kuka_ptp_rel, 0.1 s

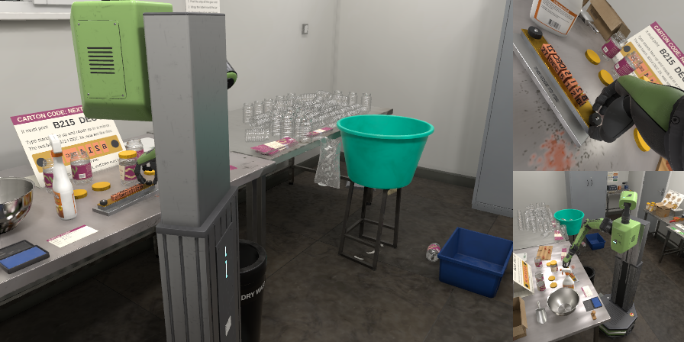R joints -47 64 90 -4 55, 285 -505 45, 8 -14 -99, 99 9 7, 30, tips 15 24 124, 24 69 125, 6 69 125, -10 40 66. Torso joints 790. Base. Camera -455 881 614, 21 -92 -33, -97 -23 -1

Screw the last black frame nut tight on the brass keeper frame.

GRIP(21.4)
SET_thumb({thumb_x -0.1, thumb_y 2.0, thumb_z 0.0})
SET_index({index_x 0.0, index_y -3.0, index_z 0.0})
SET_middle({middle_x 0.0, middle_y -2.4, middle_z 0.0})
